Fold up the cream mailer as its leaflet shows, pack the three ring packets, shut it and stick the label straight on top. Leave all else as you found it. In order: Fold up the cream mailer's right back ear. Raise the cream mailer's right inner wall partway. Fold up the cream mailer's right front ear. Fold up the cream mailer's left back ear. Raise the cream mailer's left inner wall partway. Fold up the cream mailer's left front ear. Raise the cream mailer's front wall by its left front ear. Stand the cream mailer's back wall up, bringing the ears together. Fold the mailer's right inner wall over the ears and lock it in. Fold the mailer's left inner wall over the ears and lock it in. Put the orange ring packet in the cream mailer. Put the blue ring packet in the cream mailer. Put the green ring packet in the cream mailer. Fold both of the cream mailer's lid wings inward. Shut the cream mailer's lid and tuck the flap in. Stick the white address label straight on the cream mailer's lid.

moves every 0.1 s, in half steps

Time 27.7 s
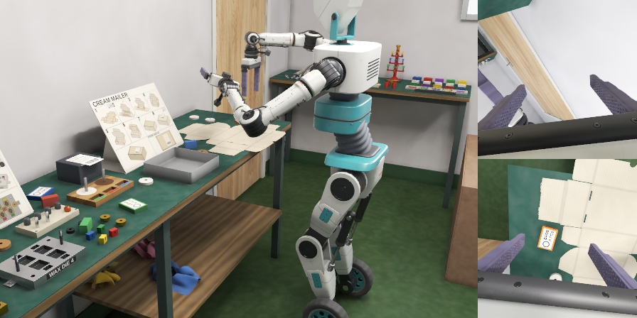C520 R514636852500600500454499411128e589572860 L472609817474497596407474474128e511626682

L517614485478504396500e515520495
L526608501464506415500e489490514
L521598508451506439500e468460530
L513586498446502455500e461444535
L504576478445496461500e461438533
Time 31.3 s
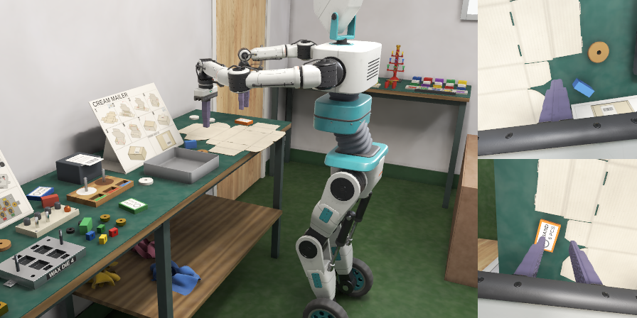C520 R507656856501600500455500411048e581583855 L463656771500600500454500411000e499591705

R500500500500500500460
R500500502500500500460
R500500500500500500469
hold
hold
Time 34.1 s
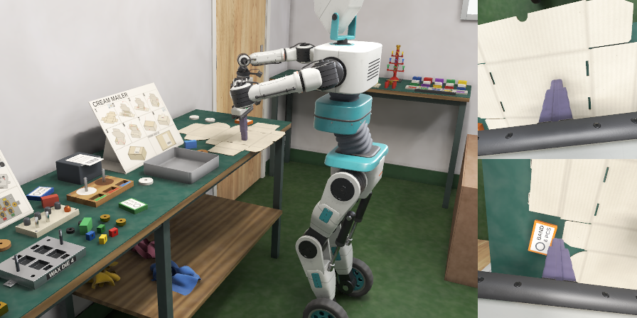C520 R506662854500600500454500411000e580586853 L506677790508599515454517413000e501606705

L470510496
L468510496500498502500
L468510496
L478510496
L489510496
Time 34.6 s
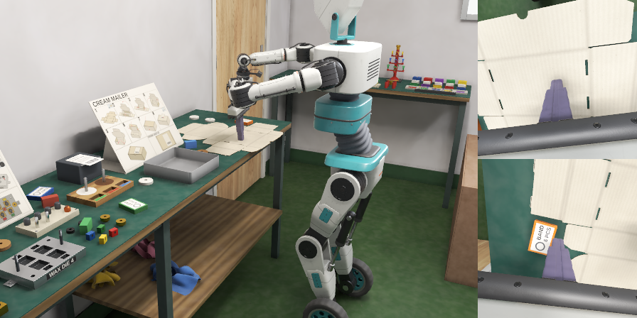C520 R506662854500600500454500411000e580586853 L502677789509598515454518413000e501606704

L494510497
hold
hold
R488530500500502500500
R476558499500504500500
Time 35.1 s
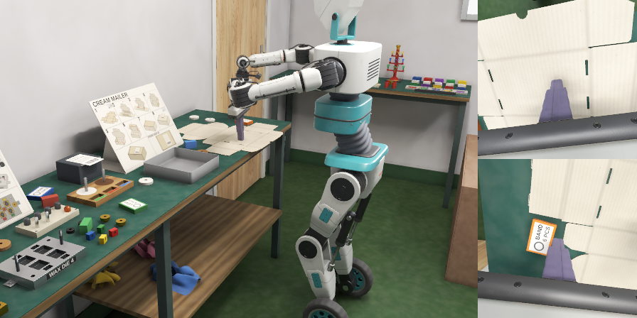C520 R504667854501600500453500412000e578587852 L502677789508599515454517413000e501606704

R482562499
R494548501
R501532504
R501522504
R501518504
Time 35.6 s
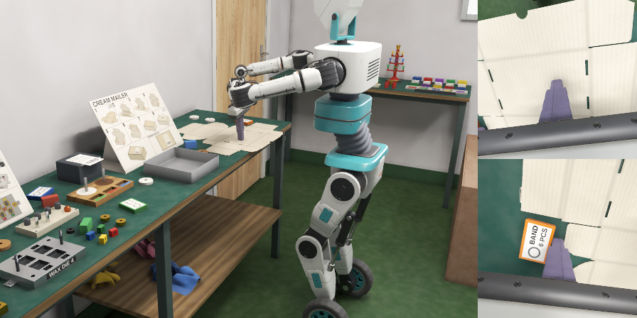C520 R503677854501600500452500412000e575594847 L502677789508599515454517413000e501606704

R500516502
R498510500
R498506500
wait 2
R495504493 L496512497
R492502488 L498516500
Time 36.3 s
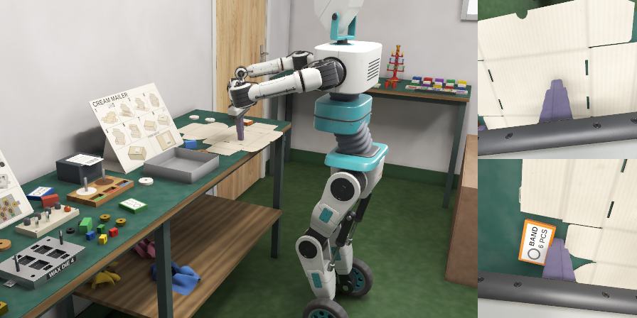C520 R503678854500600500452500412000e575595847 L502677789508599515454517413000e501606704

R490498488
R495492495
R493478493
R492466488
R488454479
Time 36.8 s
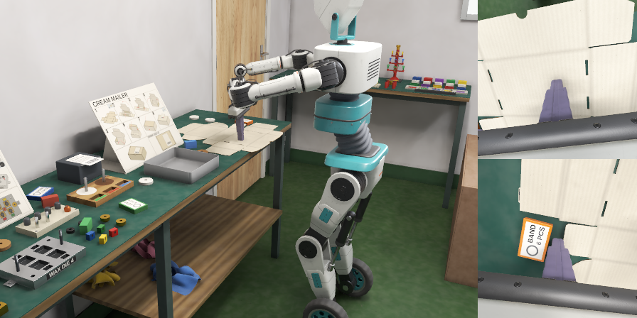C520 R502674853501600501452501412000e575593847 L502677789508599515454517413000e501606705

R484452477
R496484497
R510522522
R510548522
R501552506
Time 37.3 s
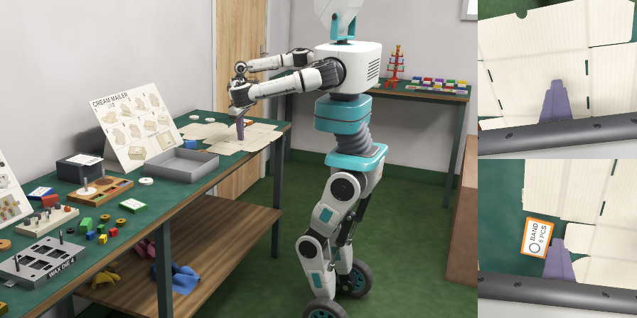C520 R502673854501600500452500412000e575592848 L502677790507599515454517413000e501606705

R495534493
R493508493
R494490491
R491476486
R487468481495498503500
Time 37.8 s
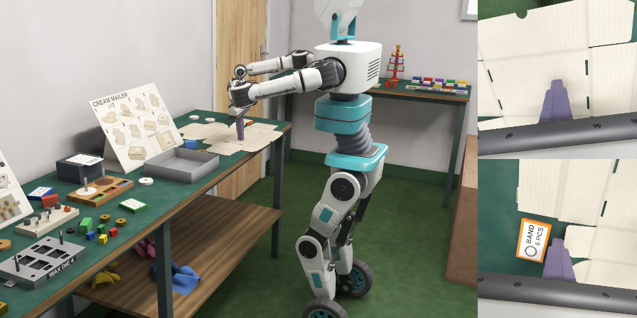C520 R502675853501600500452501412000e575593846 L502677790507599515454516413000e501606705

R485464475493498505500
R481466470491500504500
R480470468491500504500
R477478461491500504500
R474484456491500504500
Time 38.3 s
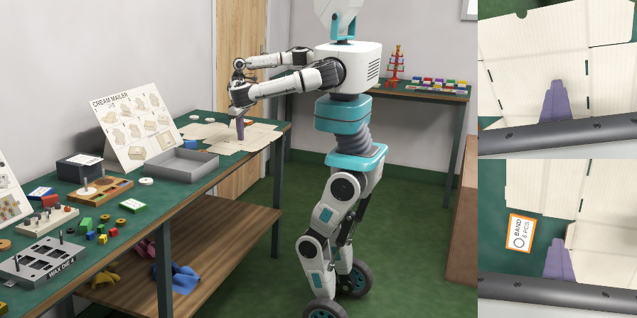C520 R497666844497600493453493412000e574590846 L502677790507599515454517413000e501606705

R471498450491500504500
R470512445491500504500
R471528450493500503500
R475538460495500503500
R483546472495500503500
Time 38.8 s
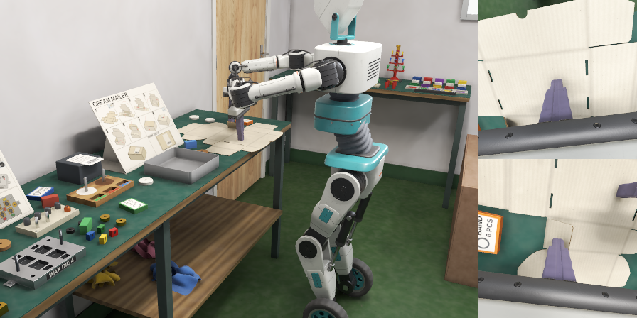C520 R491669832493599487453485413000e569593838 L502677790507599515454517413000e501606705

R489548484
R495534493
R500510498
R518482493
R539456487503500496500
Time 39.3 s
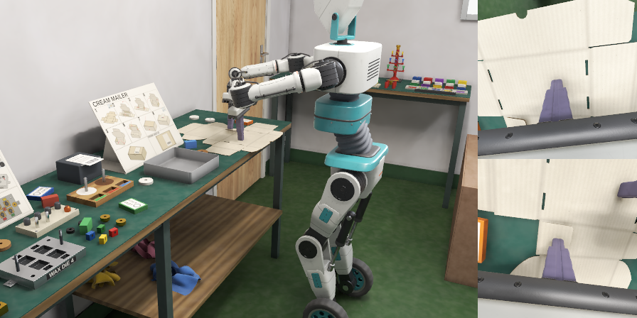C520 R490674827492599486453484413000e570596839 L502677790508599515454517413000e501606705

R557446499507500497500
R572454518507500495500
R584468539508500491500e558462566
R591480555510500492500
R591492565509500494500
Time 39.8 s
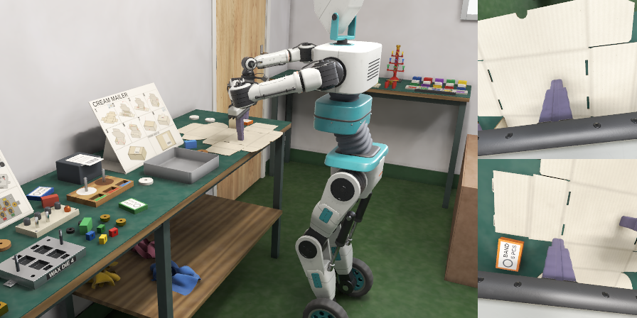C520 R511663834496600494453493412000e585585858 L502677790508599515454517413000e501606705

R587506574507500493500
R582514579505500493500
R580518579505500495500
R573526573503500496500
R558538566
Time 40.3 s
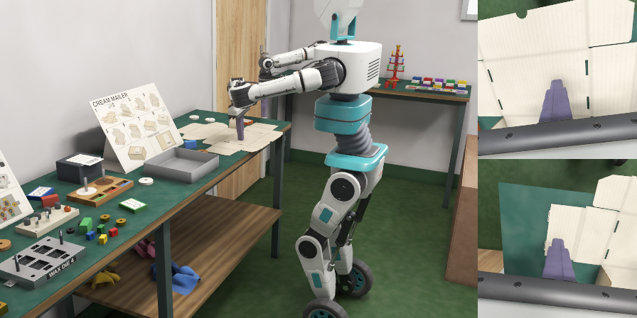C520 R534667854499600500452499412000e606585871 L502677790507599515454517413000e501606705

R539548548
R517554520
R500546500502500498500
R490524488
R490504488
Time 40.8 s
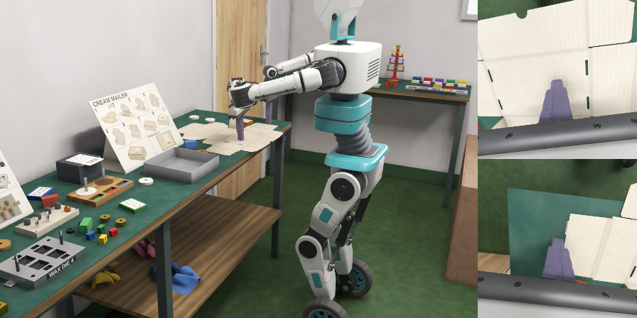C520 R539678859500600500452501412000e609590872 L502677790508599515454517413000e501606705

R493496493
R495486495
R495470493
R492458488e498474502
R487450481 Le500500498
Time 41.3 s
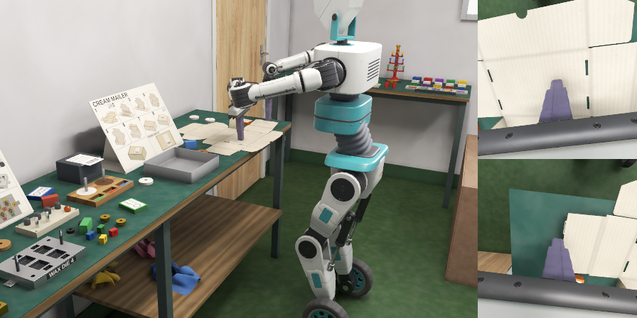C520 R538672858501600501452501412000e609587872 L502677790507599515454516413000e501606705

R483448472e490476498
R479450463
R489480484
R515530529
R526566552
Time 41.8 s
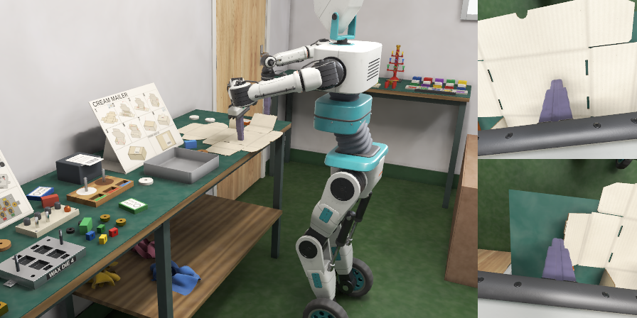C520 R537666857501600501452501412000e609584872 L502677790508599515454517413000e501605705

R515572529
R498556502
R491530486
R492500486
R493476493
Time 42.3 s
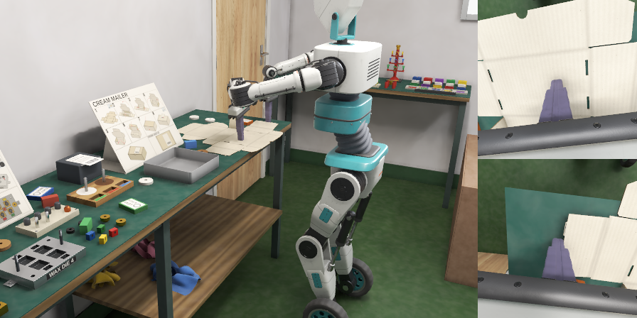C520 R538677859500600501452501412000e609589872 L502677790508599515454517413000e501605705

R492460488
R489450484
R485444475
R480442468
R476440459
